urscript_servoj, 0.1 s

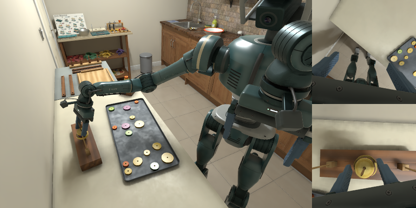R joints 34 48 -1 62 -136 81 -9, 530 -589 107, 36 -7 -93, -19 -98 0, 57. L joints 122 21 -100 80 -61 97 -122, 474 81 403, 0 0 -100, 0 -100 0, 110. Torso joints 494. Base. Camera 807 68 690, -65 -49 -57, -60 80 0
servoj([0.5896, 0.8438, -0.0191, 1.0819, -2.3711, 1.4202, -0.1644]) # right
rq_move(124) # right
servoj([2.1344, 0.3723, -1.7486, 1.3986, -1.0621, 1.6969, -2.1279]) # left
rq_move(0) # left
set_torso([0.494])
set_base([0.000, 0.000, 0.0000])

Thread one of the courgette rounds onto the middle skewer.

servoj([0.5924, 0.8419, -0.0112, 1.0865, -2.3773, 1.4304, -0.1654]) # right
servoj([2.1338, 0.3727, -1.7488, 1.3998, -1.0625, 1.6960, -2.1276]) # left
